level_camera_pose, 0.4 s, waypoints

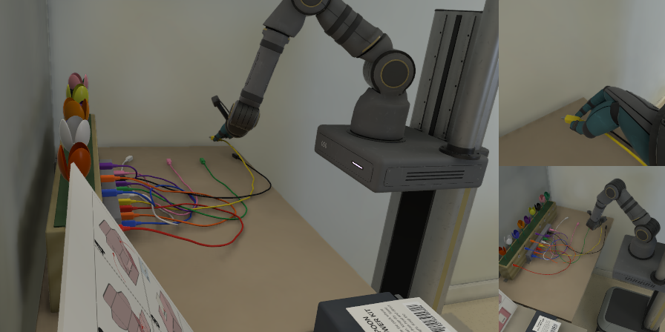R -55 352 1233, -63 65 43, 57 0 82, 1, tips 13 29 104, 13 49 105, 6 37 55. Base. Camera 413, 3 33 94, 100 -10 0
R486588558437565543557500582001t500500500i500500500m500500500 B500500500

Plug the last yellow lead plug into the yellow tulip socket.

R471575531427565521528500596000t501508497i501492497m500500498
